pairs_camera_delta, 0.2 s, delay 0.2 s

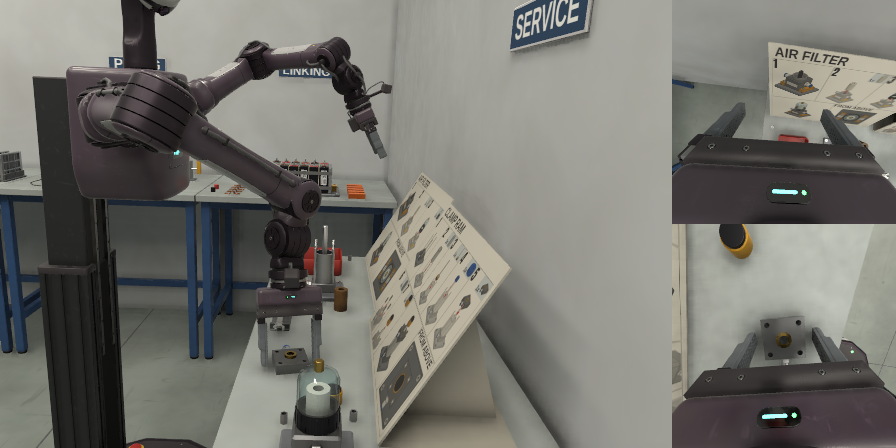R -80 232 936, 3 100 -2, -97 2 -24, 80. L 119 -200 1463, 42 88 23, 4 23 -97, 110. Base. Camera 462, 4 -97 -23

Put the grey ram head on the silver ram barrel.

R: position x=+0 y=+0 z=-1 rotation rx=+0.1 ry=+0.1 rz=+0.1 grip=-32 | L: position x=+0 y=+0 z=+0 | base forward=+0 left=+0 turn_left=+0.0
